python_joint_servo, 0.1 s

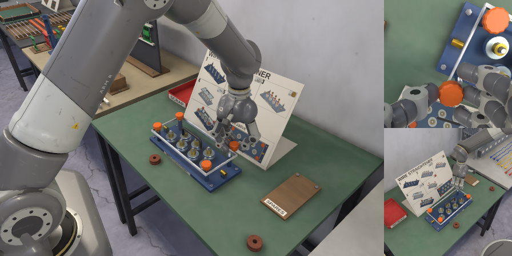R joints -7 36 12 98 -24 54 -112, 607 157 122, 0 0 -100, -52 86 0, 27, tips 0 -23 175, 30 19 176, 0 27 179, -30 19 176. Torso joints 766. Base. Camera 161 -420 725, 37 71 -60, 88 -48 -4
arm.servo_j([-0.121, 0.635, 0.207, 1.711, -0.422, 0.950, -1.960])
arm.gripper.move(0.027)
arm.move_thumb(0.000, -0.023, 0.175)
arm.move_index(0.030, 0.019, 0.176)
arm.move_middle(0.000, 0.027, 0.179)
arm.move_ring(-0.030, 0.019, 0.176)
torso.move(0.766)
base.move(0.000, 0.000, 0.000)

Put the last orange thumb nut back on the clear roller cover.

arm.servo_j([-0.063, 0.651, 0.314, 1.707, -0.512, 0.964, -2.323])
arm.gripper.move(0.012)
arm.move_thumb(0.000, -0.016, 0.172)
arm.move_middle(0.000, 0.015, 0.175)
